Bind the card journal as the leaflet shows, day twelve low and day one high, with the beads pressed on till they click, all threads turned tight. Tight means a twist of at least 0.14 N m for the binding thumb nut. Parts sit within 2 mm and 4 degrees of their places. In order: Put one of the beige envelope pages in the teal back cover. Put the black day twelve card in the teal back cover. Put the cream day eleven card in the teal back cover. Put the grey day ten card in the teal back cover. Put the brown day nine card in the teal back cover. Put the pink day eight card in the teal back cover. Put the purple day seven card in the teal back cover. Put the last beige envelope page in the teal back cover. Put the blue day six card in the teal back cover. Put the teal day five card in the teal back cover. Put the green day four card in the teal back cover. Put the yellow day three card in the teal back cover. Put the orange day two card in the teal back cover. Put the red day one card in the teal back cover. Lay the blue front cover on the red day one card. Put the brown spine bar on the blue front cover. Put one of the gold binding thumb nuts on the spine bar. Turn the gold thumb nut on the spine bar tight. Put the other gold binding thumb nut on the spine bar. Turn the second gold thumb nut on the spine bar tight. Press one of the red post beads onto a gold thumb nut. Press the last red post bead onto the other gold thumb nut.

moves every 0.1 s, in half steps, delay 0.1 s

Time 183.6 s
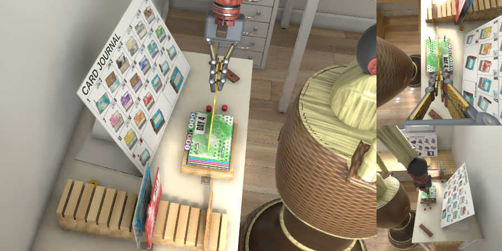C550 R530729476496594466401500513002e593583472

hold
hold
hold
hold
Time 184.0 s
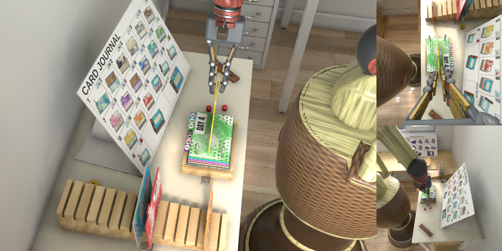C550 R530730476496594466401500513013e592583472

R501498502496500501500
R503504503479500503500
R503512503458500504500
R505518505438500507500
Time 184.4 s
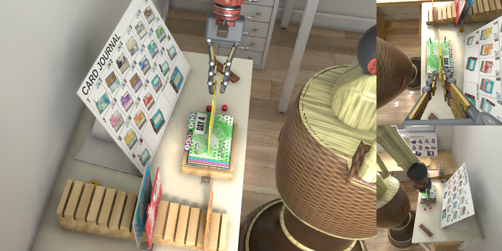C550 R530731476494588453401500513013e588586478

R502520507427502510500
R502520507425502510500
R503518505425502510500
R503516503427500510500
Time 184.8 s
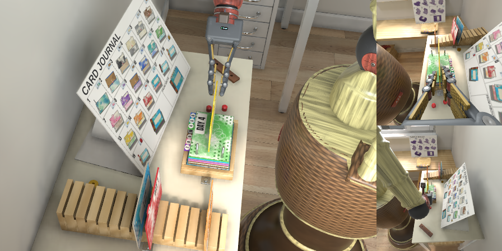C550 R530735478489553416401500513013e572605504

R505516503429500511500
R505514503438502509500
R505512503447502507500
R504506501464500505500
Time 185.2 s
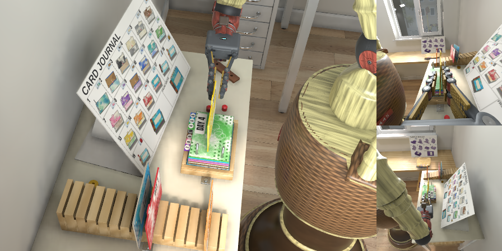C550 R530738480487510401401500513013e561632523

R502502499479500503487
R501498496e500532500
R501498496496502499500
R500498498
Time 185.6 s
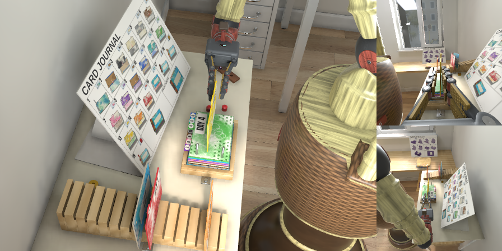C550 R531739480487500401401500513013e560639526

R502500499500500500500
hold
hold
hold
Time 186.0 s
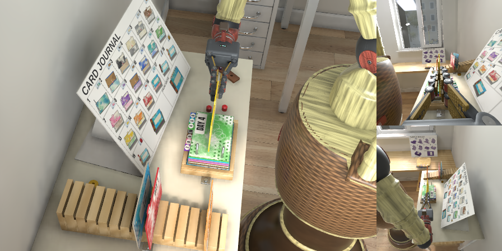C550 R531739480487500401401500513002e560640526

hold
hold
R500490498499500487500
R499484498499500471500
R499484498499500446500
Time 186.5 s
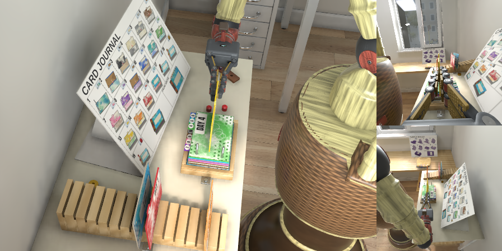C550 R530738480487500401401506513002e560638525

R499488498498502425500
R496492499497504415500
R496492499496506410500
R497494497497508408500
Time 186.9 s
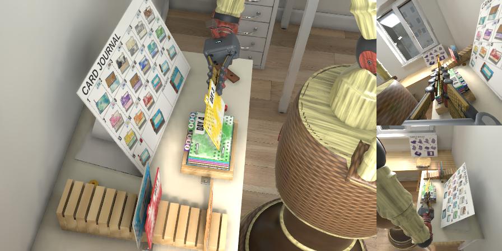C550 R530737480487506401418556514002e560633524

R497494497499508409500
R497494497498510411500
R497494497497510415500
R497498489498510429500
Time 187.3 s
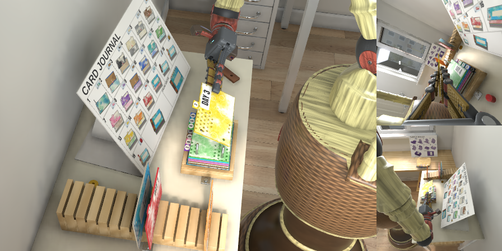C550 R529736479486512402471594516002e560628523

R497500481498506450500
R498502475501504473500
R498502477
R500502485
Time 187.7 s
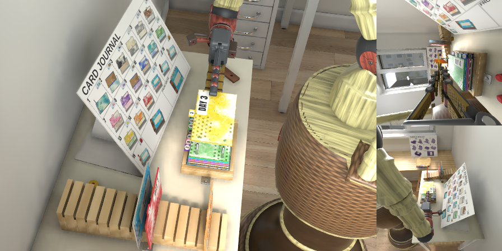C550 R528737476487516402502599516002e559626521

R501500494
hold
hold
R502498499498500500500
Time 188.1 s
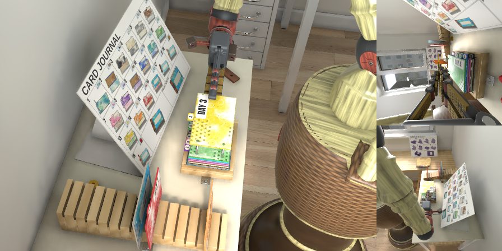C550 R527737474487516402502599516002e558626520

hold
hold
hold
R502496499
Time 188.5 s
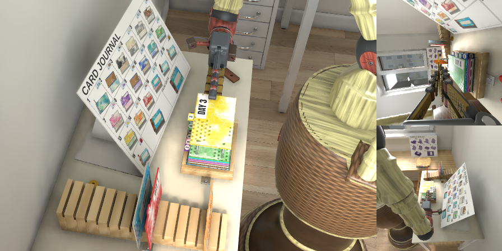C550 R527737474487515402502599515002e558627521

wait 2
R500500498
R499504496
R501510496500498500500
R501514496
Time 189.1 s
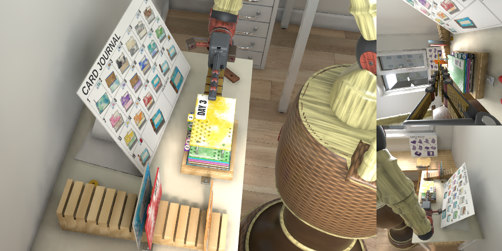C550 R527738474487515402502599515002e557628521

R500516498
R502514499
R502508499
hold
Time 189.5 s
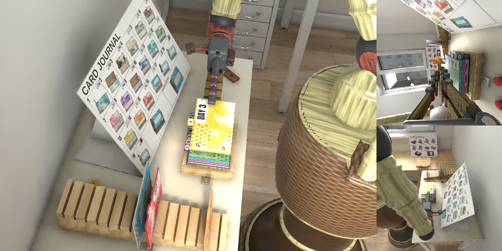C550 R527742474488515402502599515002e556631522

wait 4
R500496498
hold
hold
hold
R500514498
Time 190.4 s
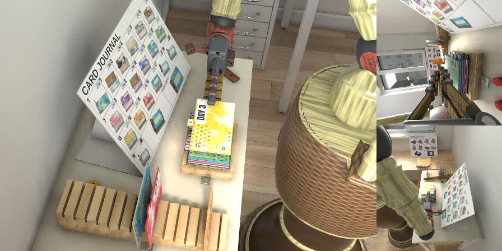C550 R527742474488515402502599515002e556631522

R500530498
R503532497
R503522497502500500510
R503510497502500500507
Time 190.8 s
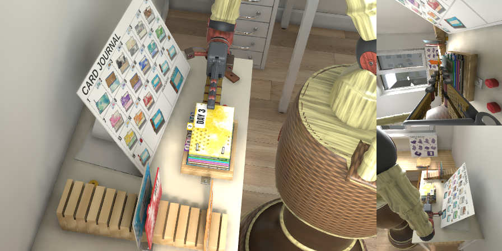C550 R527747474488514402502599514002e554636524

hold
hold
hold
hold
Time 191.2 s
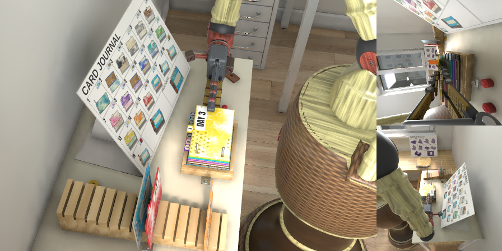C550 R527748474487515402502599515010e554636524

hold
hold
R503498513
R503498528
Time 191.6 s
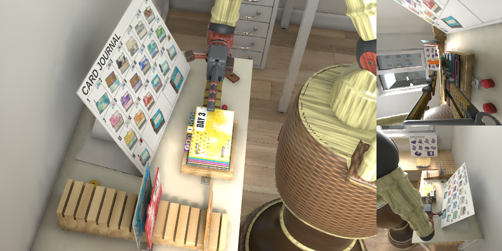C550 R527748474488515402502599515013e554637524

R506496541
R507492539501500502500
R505482505506498516500
R501470463512492534500
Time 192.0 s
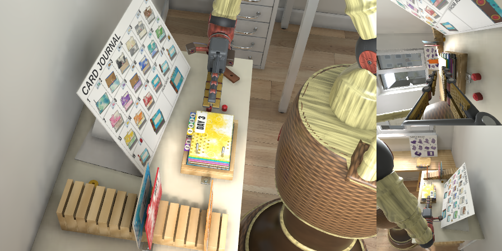C550 R528747481487516402497599517013e557635526

R498456425520486551500
R498450404525484562500
R498452396526480567500
R498460394526476569500
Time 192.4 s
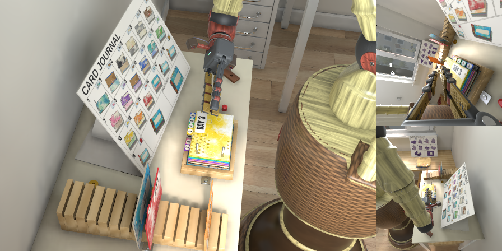C550 R527738463489528405456585530013e558619510

R498468394524474568500
R501474393524472568500
R503484391524470566500
R503494393522468566500
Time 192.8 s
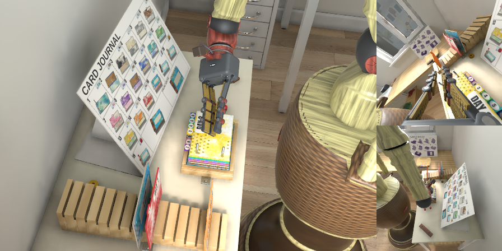C550 R527733440491540409417547529013e562606488

R502508403520470559500
R502516418518472550500
R503516441511480536500
R501512463507488520500
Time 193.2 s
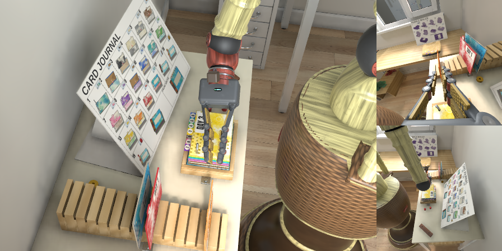C550 R526736422493549413402512514013e564604474

R502508484504496509500
Re508510492
hold
hold
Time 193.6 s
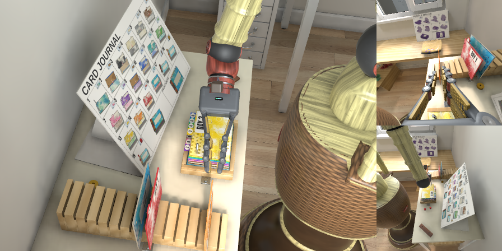C550 R526738419493550414401507513013e564604472

R501506488
R501514473
R499520463
R499520463
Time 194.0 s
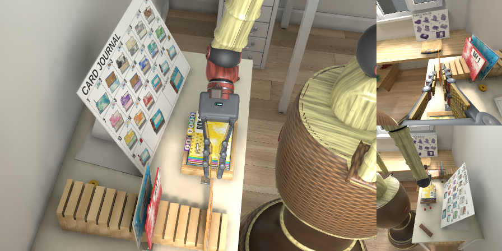C550 R526741415493550414401508513013e562606469

R501514473
R502506486
R503500495
hold
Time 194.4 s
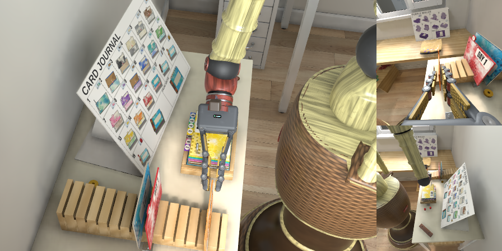C550 R526743410493550414401508513013e560608466

hold
R502496500500500500487
hold
hold
hold
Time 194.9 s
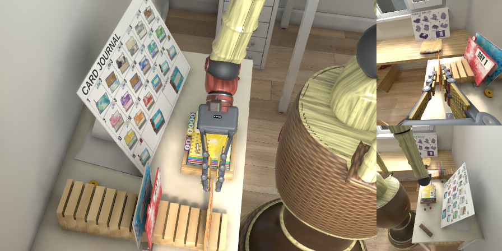C550 R526743410493550414401508513010e560608466

hold
hold
hold
hold
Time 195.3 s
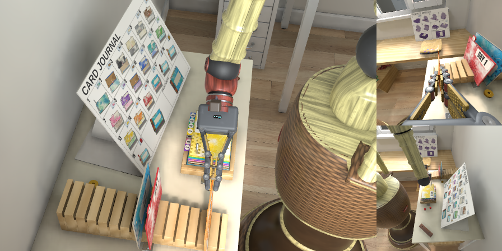C550 R525743410492550414401507513002e560608466

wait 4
R505496503
hold
hold
hold
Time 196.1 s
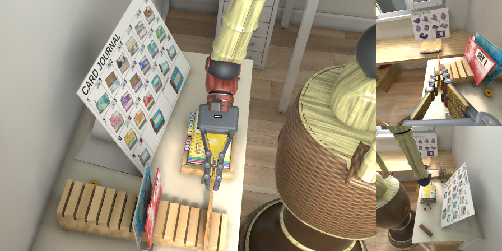C550 R526743410492550414401507513002e560608467

R503478511
R502456523
R501438546500500500500
R501432568499500504500
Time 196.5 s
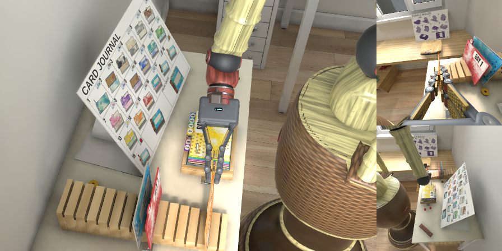C550 R526736415492550414401507513002e566603469

R503436594499500504500
R505448609499498504500
R507464617499498504500
R508476622501498504500
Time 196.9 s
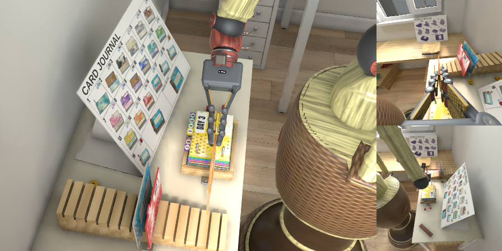C550 R527725437490549414401504513002e574597479

R509490624501498504500
R511500627501498504500
R511508625
R511512616501500502500
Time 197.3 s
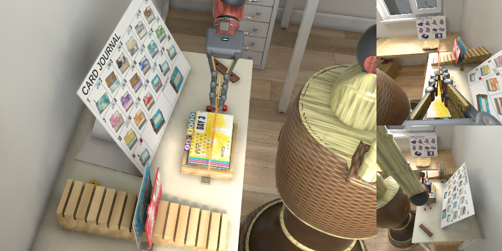C550 R529725463489549414401501513002e576599493

R509518595501500502500
R507522568
R505522536
R501518513502500500510
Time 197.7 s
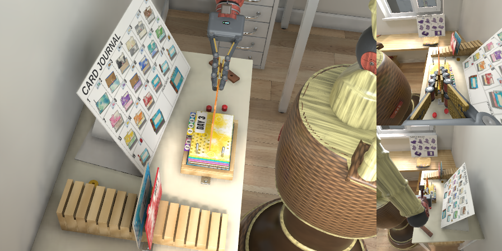C550 R531729478489549414401500513002e575604503

R502510500502500500507
hold
hold
hold
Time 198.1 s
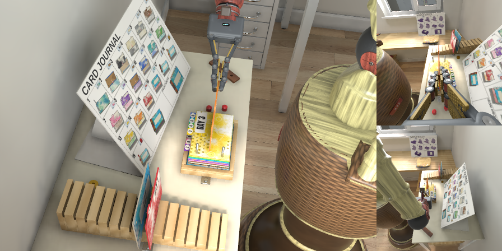C550 R531731479489550414401500513002e574605503

hold
hold
hold
R500498500496500501500
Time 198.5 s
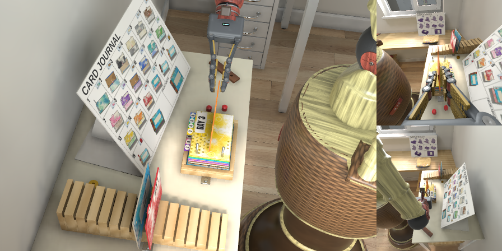C550 R531731479489550414401500513013e574605503

R502506500483500502500
R502514500466500504500
R502522500451500506500
R501524502446500509500
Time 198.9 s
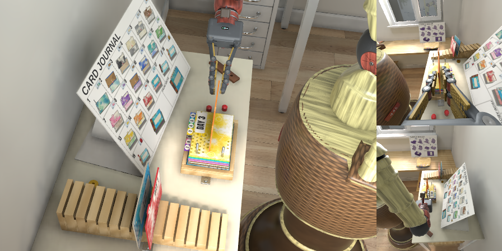C550 R530734479488530406401500513013e568617514

R504522501451502506500
R504516499462502505500
R503508497474502504500
R501504496487500503487
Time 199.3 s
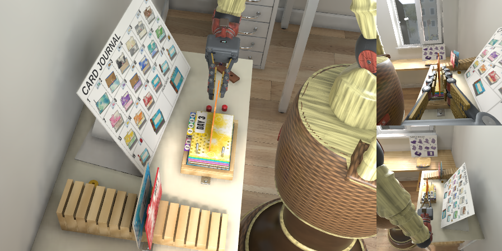C550 R531738480487502401401500513013e561637525

R500500498496500501500
hold
Re501510494
hold
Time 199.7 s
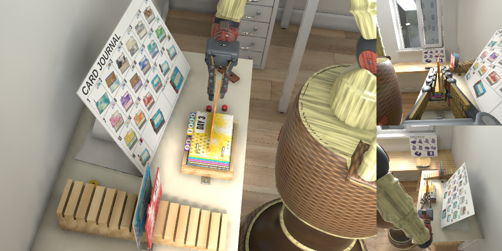C550 R531738480487500401401500513012e560639525

hold
hold
hold
hold
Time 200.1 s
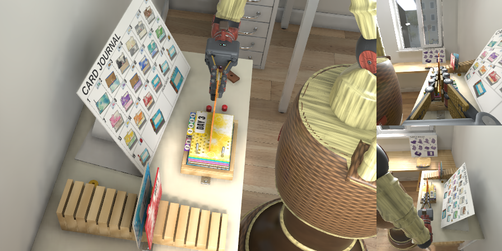C550 R531738480487500401401500513002e561639525

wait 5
R501498496
hold
R501498496
hold
hold
R500492498499500487500
R499486498499500471500
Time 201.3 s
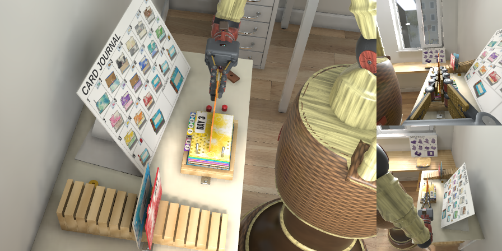C550 R531738479487500401401503513002e560638525

R497484497499502446500
R497488497498502427500
R497492497497504415500
R497494497496506410500
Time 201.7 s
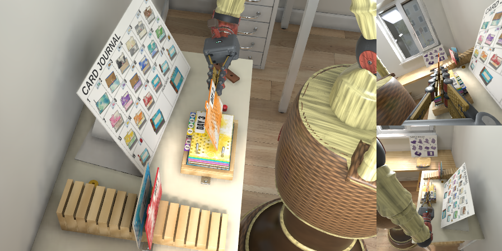C550 R530736479487505401414549514002e560633524

R496496499497508408500
R498496500497508408500
R497496497499508409500
R497496495498510413500
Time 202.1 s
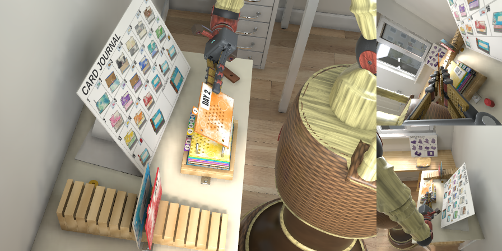C550 R529736479487511402463592516002e560629523

R497498489499510432500
R497500481498508452500
R496502474498504475500
R498504477501500490500
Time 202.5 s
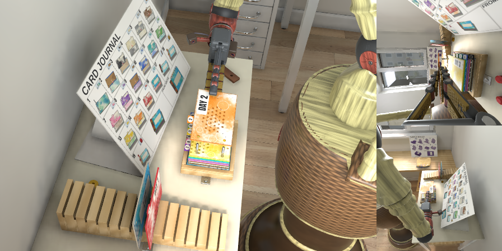C550 R527736476487515402501599515002e559627521

R500502485500500498500
hold
hold
hold
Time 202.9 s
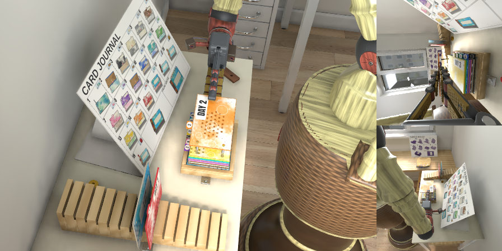C550 R527737474487515402502599515002e558627520

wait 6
R502500500
R502504500
R502512500
R502516499
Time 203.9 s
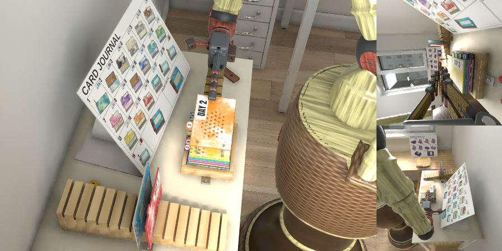C550 R527738474487515402502599515002e558628521

R502516499
R502512499
R502506499
hold
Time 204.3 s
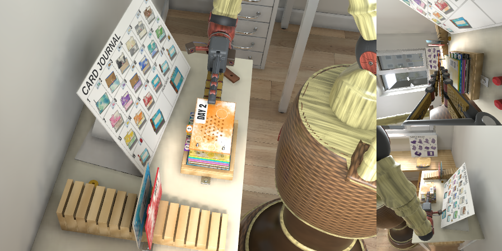C550 R527742474487515402502599515002e557631522

R502498499
hold
R502500499
R500512498
R500524498
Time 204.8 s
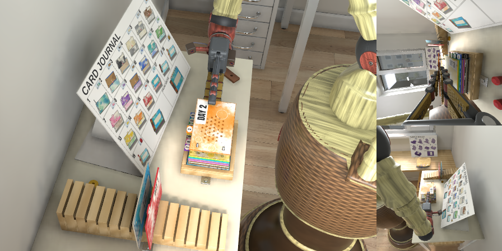C550 R527742474487515402502599515002e556632522

R500526498
R502518499500500500510
R502508499500500500507
R502500499502500500500
